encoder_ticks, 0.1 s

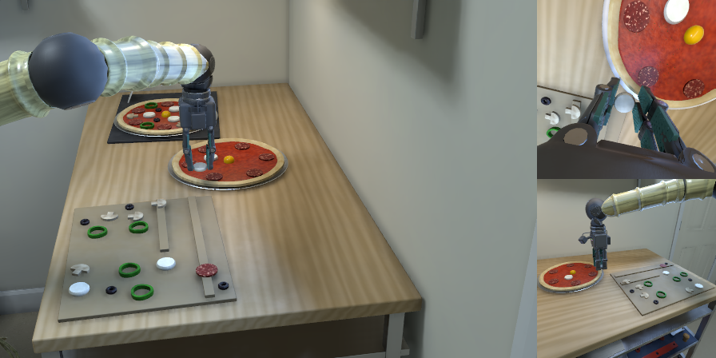R joints 112 20 67 94 110 75 -23, 751 50 77, -1 -1 -100, 100 0 -1, 34. Torso joints 566. Camera 685 -1385 715, 14 89 -44, 99 -16 -1
3318,2272,2814,3115,3305,2903,1788,34,566

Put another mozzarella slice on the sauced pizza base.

3294,2220,2822,3027,3310,2907,1755,31,566
